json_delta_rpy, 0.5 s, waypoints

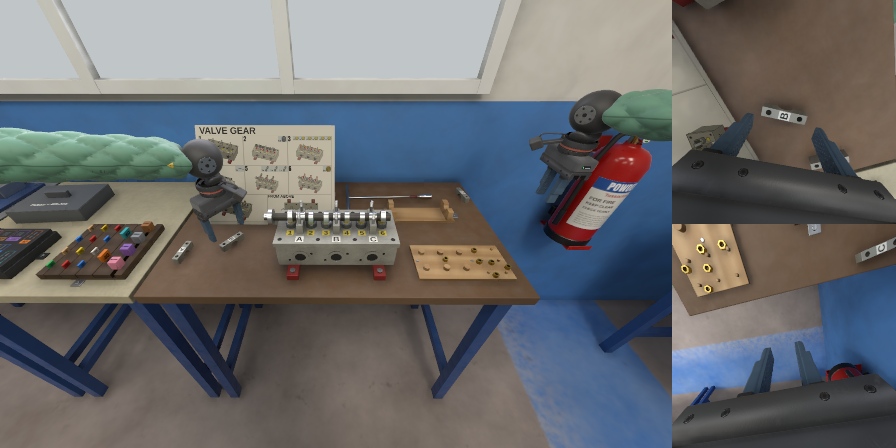R 733 -563 152, 0 0 -100, 100 -1 0, 31. L 702 305 60, 0 0 -100, -82 58 0, 82. Base. Head 0 39. Camera 147 -1 532, 77 0 -64, 0 -100 0

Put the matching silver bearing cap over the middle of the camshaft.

{"right": {"position": {"x": 0.1, "y": 0.1, "z": 0.0}}, "left": {"position": {"x": 0.5, "y": -0.1, "z": -41.3}, "rotation": {"roll": 0.1, "pitch": 0.1, "yaw": -0.5}}}
